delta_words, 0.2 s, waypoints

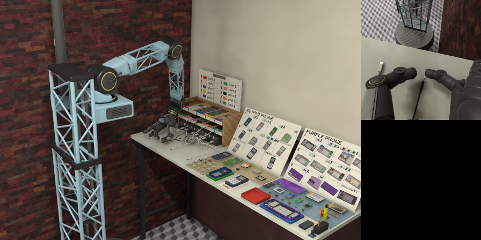R -117 1031 2462, -39 81 -45, -75 1 67, 18, tips 0 -21 158, 30 123 158, 0 20 160, -30 124 157. Camera 1063, 0 34 94, 100 -1 0

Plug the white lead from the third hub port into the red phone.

R down 2 near 1 open 1t500499500i500501499m500500499r500500500
